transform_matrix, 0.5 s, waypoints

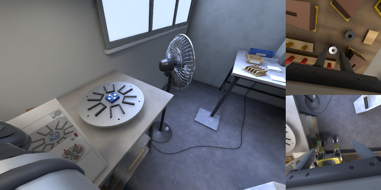R 375 -149 1286, 0 0 -100, 0 -100 0, 110. L 22 569 928, 0 0 -100, 99 -17 0, 37. Base. Head 28 41. Camera 115 40 1352, 67 36 -65, 47 -88 0
right matrix: 1.000 0.000 0.000 0.375 0.000 -1.000 0.001 -0.149 0.000 -0.001 -1.000 1.286; gripper: 0.110
left matrix: 0.166 0.986 0.000 0.022 0.986 -0.166 -0.001 0.569 -0.001 0.001 -1.000 0.928; gripper: 0.037
base: 0.000 0.000 0.000
head: 0.490 0.708

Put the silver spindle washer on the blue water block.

right matrix: 1.000 0.000 0.000 0.375 0.000 -1.000 0.000 -0.149 0.000 0.000 -1.000 1.286
left matrix: 0.166 0.986 0.000 0.021 0.986 -0.166 -0.001 0.569 -0.001 0.000 -1.000 0.908
head: 0.489 0.707
